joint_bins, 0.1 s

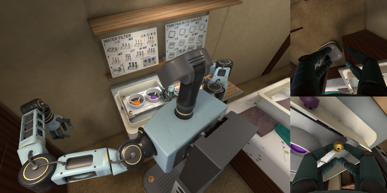R joints 84 74 -94 124 -80 74 26, 362 -211 75, -12 30 -95, -93 -36 0, 19, tips 18 -18 131, 19 18 131, -19 7 128, -19 -7 127. L joints 121 73 -119 83 -72 96 -22, 452 445 178, -9 -15 -98, 86 -50 0, 33, tips 18 25 131, 19 -25 131, -19 -25 131, -19 25 131. Torso joints 648. Base. Camera -133 283 828, 59 -37 -72, -58 -81 -6

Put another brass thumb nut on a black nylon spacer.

127 130 128 128 129 126 131 58 128 126 128 128 130 128 128 130 128 128 126 128 128 128 128 128 128 128 128 74 128 128 128 128 128 128 128 128 128 128 128 128 128 128 128 128
